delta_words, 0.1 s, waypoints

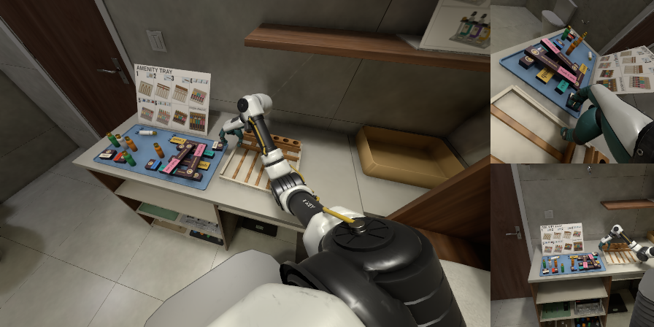R -48 498 551, -1 100 1, -97 -1 23, 47, tips 15 16 125, 24 78 126, 6 78 125, -10 40 66, -21 39 59. Base. Head -32 47. Camera 579, 2 76 65, 100 -2 0

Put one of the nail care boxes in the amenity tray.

R left 87 near 38 tipaway 0 close 3t500501500i500499500m500499500r500500500l500500501 B500500500 E501500
